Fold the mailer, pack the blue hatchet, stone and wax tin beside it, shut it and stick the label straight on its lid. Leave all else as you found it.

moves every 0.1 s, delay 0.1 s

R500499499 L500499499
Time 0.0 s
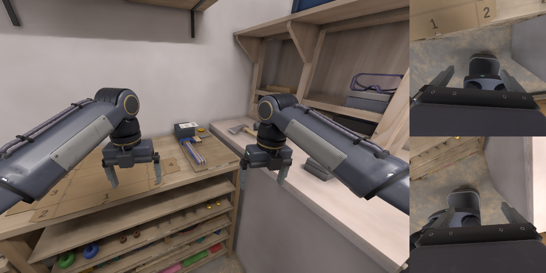C526 R543583336500600500599500515110e573545267 L452579334500600500599500515110e430545263 E491525

R500498499 L500498499
R500495499e500496500 L500496499e500496500
R500491499e500491500 L500491499e500491500
R500487499e500486500 L500486499e500486500
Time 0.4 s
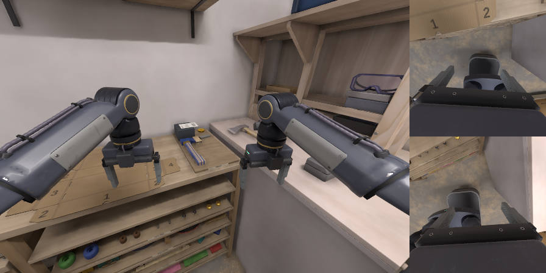C526 R543583336500600500599500515110e573545267 L452579334500600500599500515110e430546263 E491525

R500483499e500483500 L500483499e500483500
R500479499e500480500 L500479499e500480500
R500475499e500479501 L500475499e500479501
R500473499e499478502 L500473499e501479502
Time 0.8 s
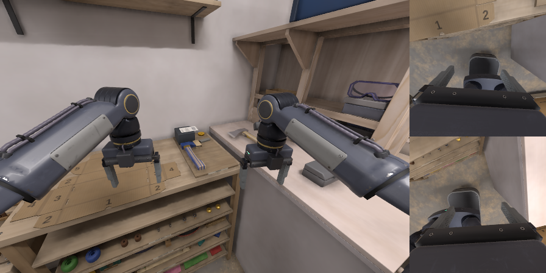C526 R543582336500600500599500515110e573546267 L452579334500600500599500515110e430546263 E491525

R500474499e499478501 L499475499e501479501
R499477499e500478500 L499477499e500478500
R499479499e500478500 L500478498e500478500
R500478499e500478500 L500478499e500478500
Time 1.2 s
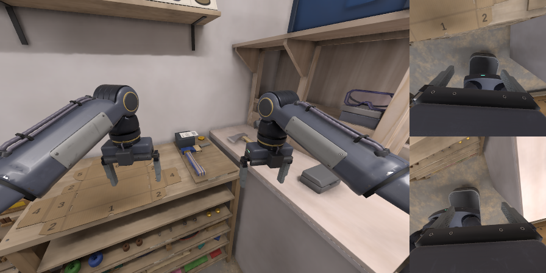C526 R543581336500600500599500515110e573545267 L452578334500600500599500515110e430545263 E491525

R500477499e500478500 L500478499e500478500
R500477499e500478500 L500477499e500478500
R500477499e500479500 L500477499e500479501
R500478499e500479500 L500478499e500479500
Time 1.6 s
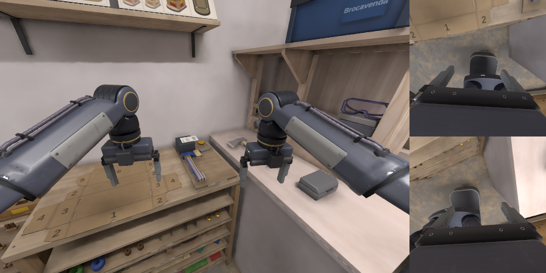C526 R543581336500600500599500515110e573546267 L452578334500600500599500515110e430546263 E491525

R500479499e500479500 L500479499e500479500
R500478499e500479500 L500478499e500479500
R500478498e500478500 L500478499e500478500
R500477498e500478500 L499478498e500478500
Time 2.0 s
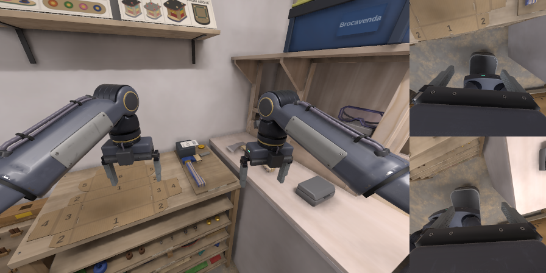C526 R543581336500600500599500515110e573546267 L452577334500600500599500515110e430546264 E491525

R500478499e500479500 L500478498e500478500
R499477499e500479501 L500477499e500479500
R499479499e500478501 L500478499e500478500
R500478499e500478500 L500478499e500478500
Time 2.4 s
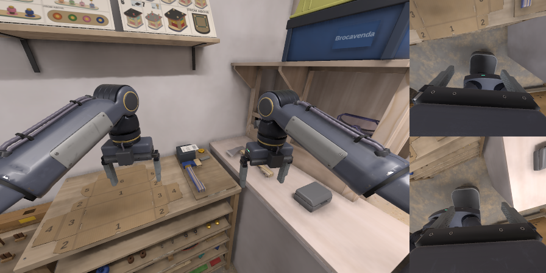C526 R543581336500600500599500515110e573546267 L452577334500600500599500515110e430546263 E491525

R500478499e500478500 L500478499e500478500
R500478499e500478500 L500478499e500479500
R500477499e500478500 L500477499e500478500
R500477498e500478500 L500477498e500479500
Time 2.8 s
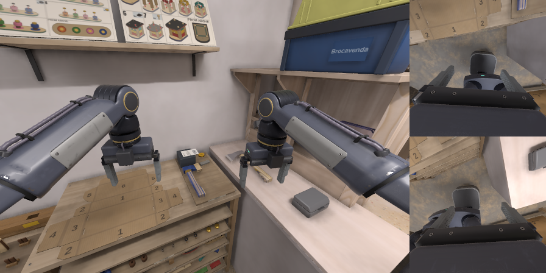C526 R543581336500600500599500515110e573546267 L452578334500600500599500515110e430546263 E491525

R500477498e500478500 L500478498e500478500
R500478499e500478500 L499478499e500478500
R500478499e500478501 L499478499e500478500
R500478499e500478500 L500477499e500478500
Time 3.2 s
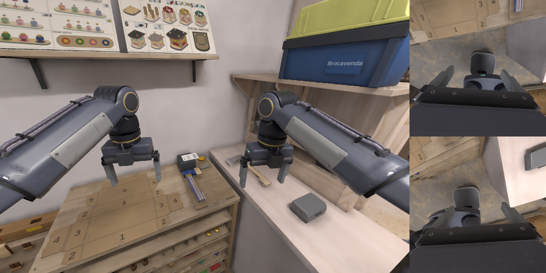C526 R543581336500600500599500515110e573546267 L452578334500600500599500515110e430546263 E491525

R500480499e500478500 L500480498e499479500
R499484499e500479499 L500484499e499479499
R500488499e500483499 L500488499e499483499
R500493498e500491499 L500493499e500491499
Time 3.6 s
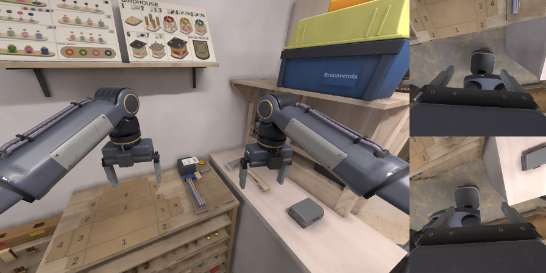C526 R543583336500600500599500515110e573546267 L452579334500600500599500515110e430546263 E491525

hold
hold
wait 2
B502501501
B509503507
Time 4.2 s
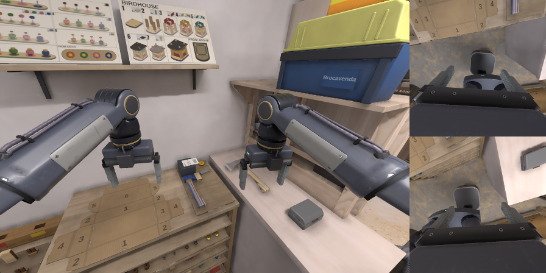C526 R543583336500600500599500515110e573545266 L452579334500600500599500515110e430545263 E491525

B522508517
B536513528
B547517537
B554520543
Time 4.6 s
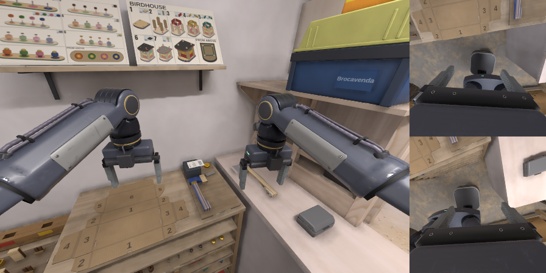C525 R543583336500600500599500515110e572545268 L452579334500600500599500515110e429545264 E491525

B557522545
B557522545
B553520542
B547518538
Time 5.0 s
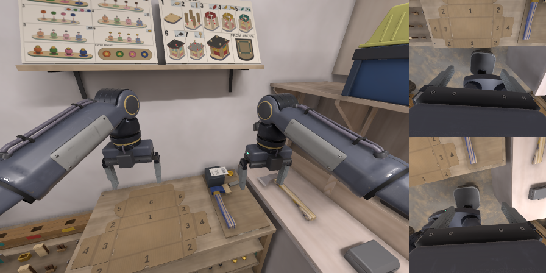C526 R543583336500600500599500515110e571545270 L452580334500600500599500515110e428545264 E491525

B536513529
B523508518
B509503508
hold
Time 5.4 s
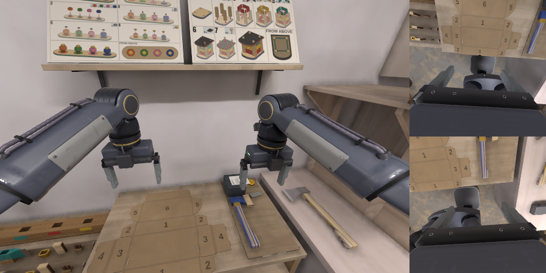C526 R543583335500600500599500515110e574545266 L452580333500600500599500515110e430545262 E491525

hold
hold
hold
hold
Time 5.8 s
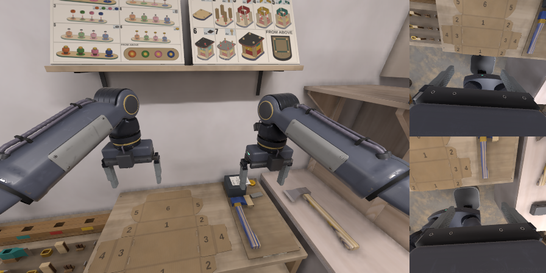C525 R543583336500600500599500515110e573545267 L452579334500600500599500515110e429545263 E491525

hold
hold
hold
hold
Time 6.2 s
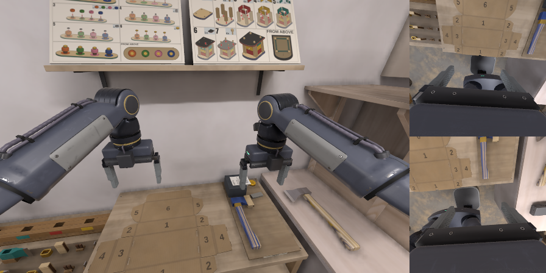C526 R543583336500600500599500515110e573545267 L452579334500600500599500515110e430545263 E491525

E501503
E506521
E514552
E523584
E529606
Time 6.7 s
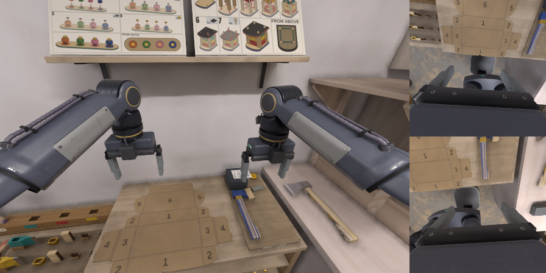C530 R545581335500600500599500513110e574543265 L454578335500600500599500513110e430543264 E493530

E530608
E525591
E516557
hold
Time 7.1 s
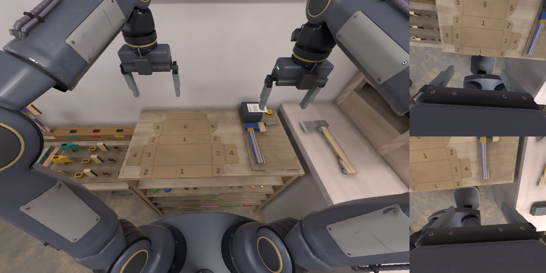C554 R558572334500600500600500501110e578534261 L467569344500600500600500501110e435534277 E499554

hold
hold
hold
hold
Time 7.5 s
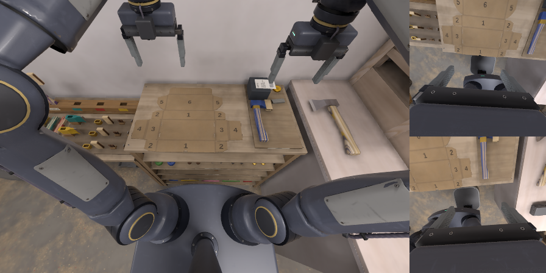C560 R560570333500600500600500499110e579532260 L470567347500600500600500499110e437532280 E501560

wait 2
L501501499500501499500
L505505501500502497500
L509509503500503495500
L514514506499504493500
L519519507499505490500
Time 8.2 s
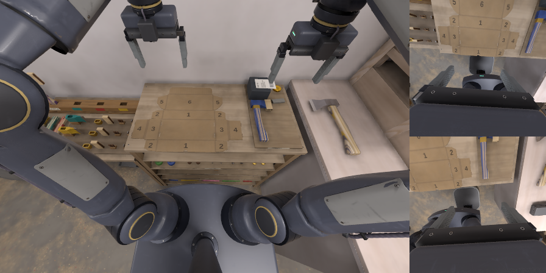C560 R560570333500600500600500499110e579532260 L472569347504600500600496496110e436532280 E501560

L525523508499506486500e493504509
L529525508500506483500e490506510
L532526508500506480500e489507511
L536526508500504478500e489507511
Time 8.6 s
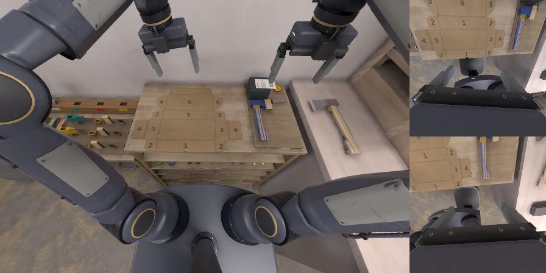C560 R560570333500600500600500499110e579532260 L480577351519598497598481489110e434534284 E501560

L537523508499502476500e488507512
L538522508499499473500e485509512
L536518510500495471500e482510511
L532513513500490471500e480511510
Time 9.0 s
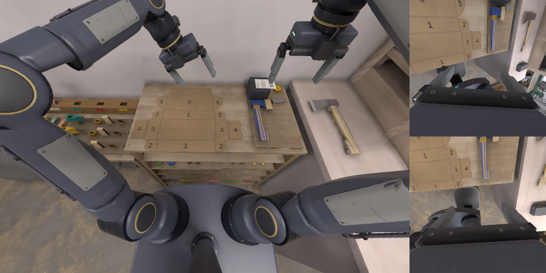C560 R560570333500600500600500499110e579532260 L497589355553585495584447486110e429537289 E501560

L525509516499486472500e478512509
L517508520499482472500e476514508
L506507523498477475500e474514505
L495509526496473478500e473515502
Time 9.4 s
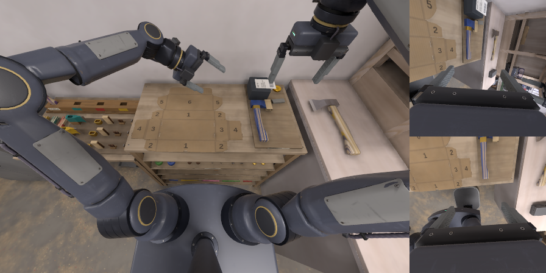C560 R560570333500600500600500499110e579532260 L508594362582557507557418499110e421542292 E501560

L484513527495471482500e472515500
L472520526493468486500e471516497
L462526521491467491500e471515493
L456533513488468496500
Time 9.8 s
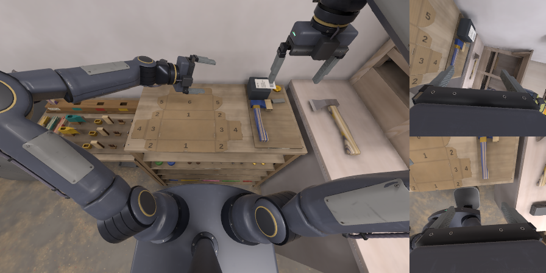C560 R560570333500600500600500499110e579532260 L503599373585536539529407524110e409548292 E501560

L452539504486469499500
L448545494484471502500
L448547483483474505500e477512484
L451548473481477508500e480511483
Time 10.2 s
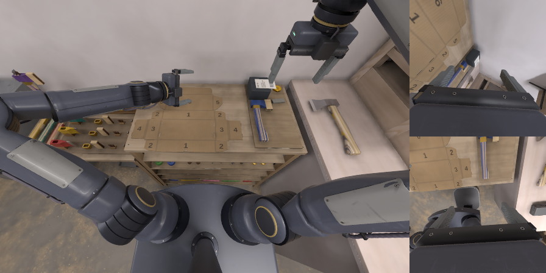C560 R560570333500600500600500499110e579532260 L483615376562544564510414550110e398554287 E501560

L454547464480480509500e481511483
L458545458480483509500e484509482
L462540454481486509500e486508482
L469534453482490509500e488508484
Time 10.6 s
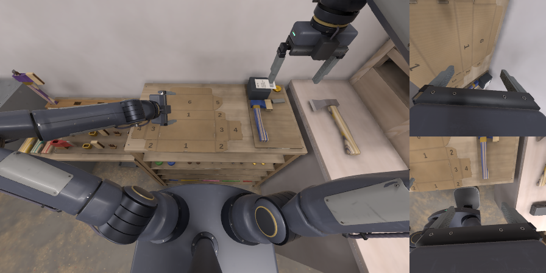C560 R560570333500600500600500499110e579532260 L464635362536568564500432573110e390559279 E501560

L473529454482492509500e490506486
L478523457484494508500e492506487
L483518462487495506500e494505489
L486513468489496505500e495504491
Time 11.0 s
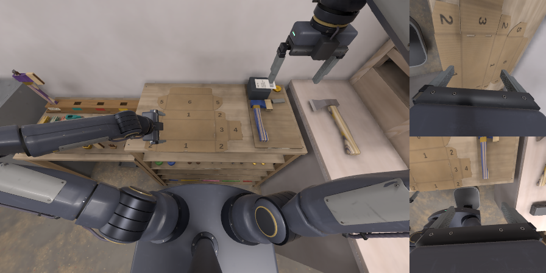C560 R560570334500600500600500499110e579532260 L452647343520585548497452587110e385562273 E501560

L490509477492498504500e497502494
L495505485495499502500e498501497
L498502492e499501498
hold
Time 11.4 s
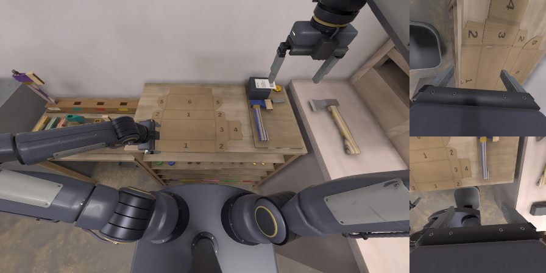C560 R560570334500600500600500499110e579532260 L448652333514592538496462593110e384563269 E501560

hold
hold
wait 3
L500498498
hold
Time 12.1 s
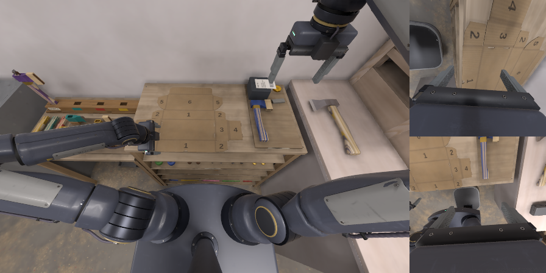C560 R560570334500600500600500499110e579532260 L448652333514592537496463593110e383563269 E501560

hold
L501500499500500501500
hold
R500500499
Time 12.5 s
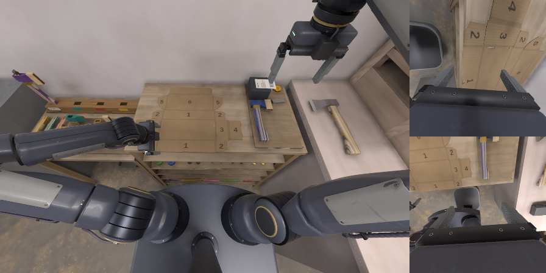C560 R560570334500600500600500499110e579532260 L448652333513592537496463593110e384562269 E501560

R498502502500502500500 L500499499
R494505508501505499500
R490509515501508499500
R486513521501510499500
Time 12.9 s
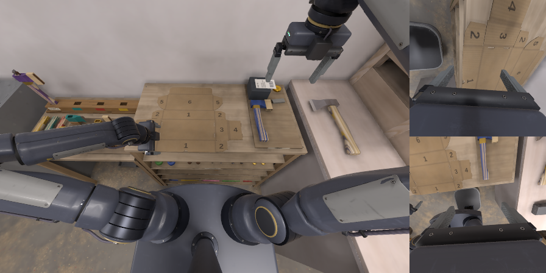C560 R559572336501600500600499494110e578532262 L448652333513592537496463593110e384562270 E501560

R481518527501513499500
R477522532502515499500e492504532
R472527535503518499500e492506536
R468532536503520500500e490509538
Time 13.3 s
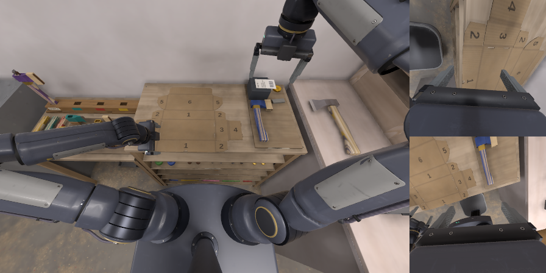C560 R550580348503600502597498475110e575533273 L448652333513592537496463593110e384562269 E501560

R463537536503521501500e487511541
R459542536503522502500e486515543
R455546535503524504500e485518544
R451551532502525505500e484522544
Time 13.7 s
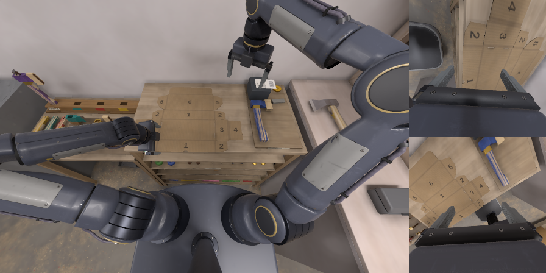C560 R534596364502600504584500446110e570538289 L448652332513592537496463593110e384562269 E501560

R450552528502525506500e483524542
R448554523501526508500e483528541
R449553517499526509500e484530538
R449552512498525509500e484531535
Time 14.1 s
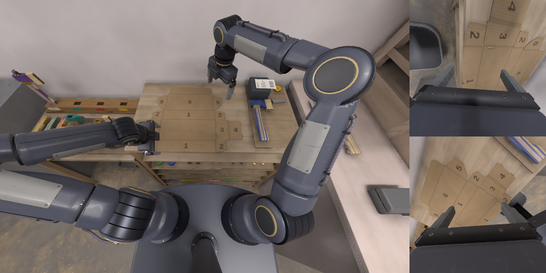C560 R513618375495600505558507419110e563547307 L448652332513592537496463593110e384562269 E501560

R451550508497524509500e484531531
R453548504496523509500e485532528
R459542500496521509500e487530524
R463537497496519508500e489527519
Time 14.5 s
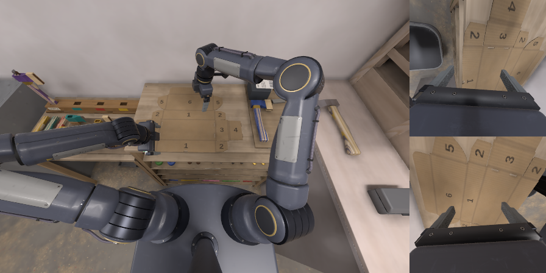C560 R493639378485599503527507404110e556561321 L448652332513592537496463593110e384562269 E501560

R468533496495517507500e490525516
R475525496496514506500e492520512
R481519496497511505500e494516509
R488512496497507503500e496512506
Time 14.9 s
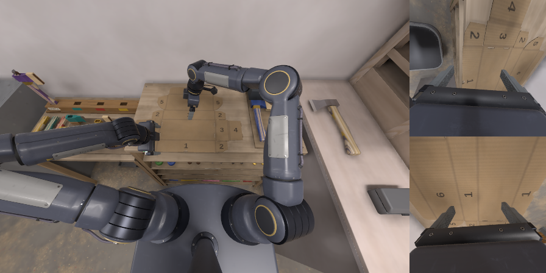C560 R480652377476597501504502400110e552571327 L448652332513592537496463593110e384562269 E501560

R494506497e498508504
R498502498500501501500
hold
hold
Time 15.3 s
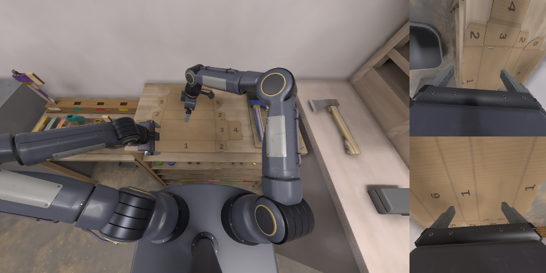C560 R477655376474597500499500400110e551574329 L448652332513592537496463593110e384562269 E501560

R501499500500500500500
R501502499 L501500499500500500470
R501513499 L500504499501500500500
R501525499 L500508499502500500500
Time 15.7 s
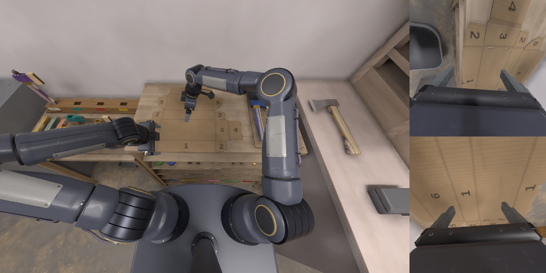C560 R477656376474597500499500400110e551574329 L448652332513592537496463593110e384562269 E501560

R501535499 L500514498503500500500
R501537499 L500517498504499500500
R500529499 L500519498505499500500
R500517499 L500519498505500500500e486528511
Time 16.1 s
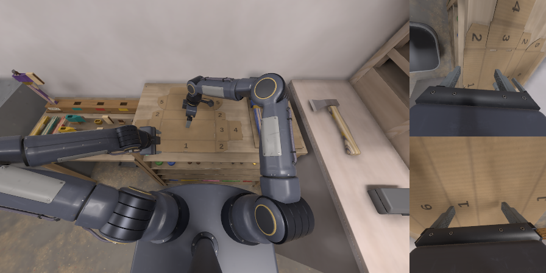C560 R477670376474597500499500400110e549580332 L447658332513590542495459591080e382566272 E501560

R501510498 L500521499505500500500
R501508497 L500522502504499500500
R501508493 L501523505503499500500
R501508487 L501522506503499500500
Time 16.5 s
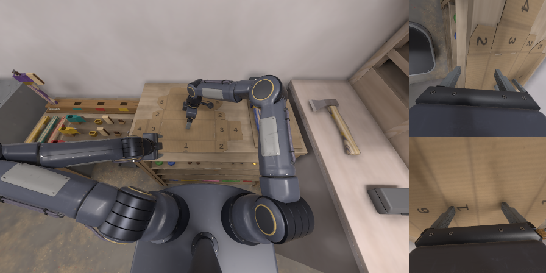C560 R477673377474596500499500400110e548582333 L447668333513587547494453588080e376579277 E501560

R501508479e504496498 L501518505
R501508474e504495498 L501511502502500500500
R501508476 L501505500
R501508481
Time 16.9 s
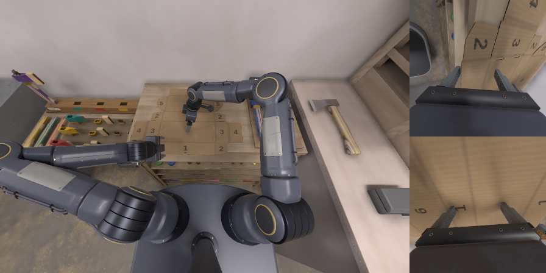C560 R477672370474596500499500400108e550580332 L447675335513586550494450587080e373590281 E501560

hold
L501499500
hold
hold
L500491501
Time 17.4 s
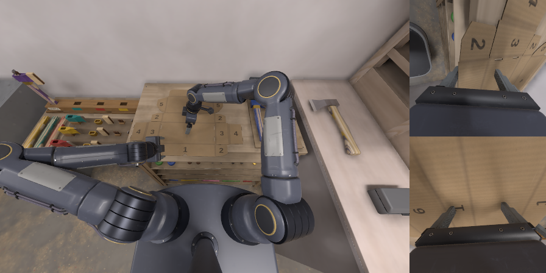C560 R477672368474596501498500400108e551578331 L447675335513586550494450587080e373591281 E501560

L500483501500500500479e505479495
L500475500e508468490
R501508494 L500472500499501501460e513458489
L500472507493502501460e525444495
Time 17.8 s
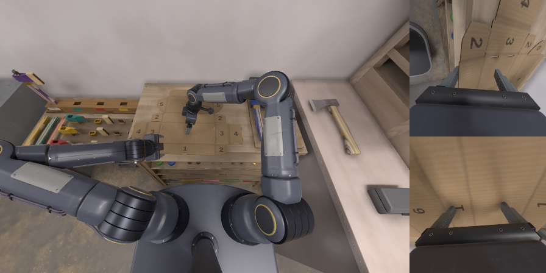C560 R477672368474596501498500400108e551578331 L447669334513586549494451587073e375584279 E501560

L501476515487502501468e533443504
L502482524482502500500e527467518
L503490529479503500500e513500532
L504498531481503499500
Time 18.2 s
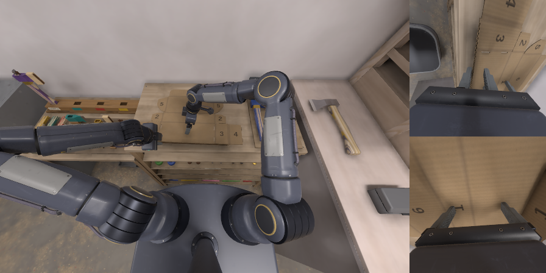C560 R477672368473596501498500400108e550578331 L447661339513593534497466594028e385565281 E501560

R501508495500499499500 L504505528485503499500
L503509523491502500500
R501508495 L503510518496501500493
L502506506501500500500
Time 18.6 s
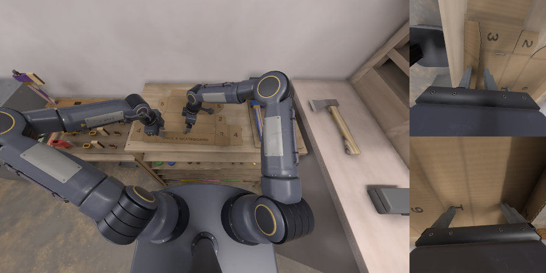C560 R477673368474597501498500400108e550578331 L447663350514598511501489599027e386574295 E501560

L502501495505499499500
L501499484508499499500
L501499478509499499495
L500500476511499500500
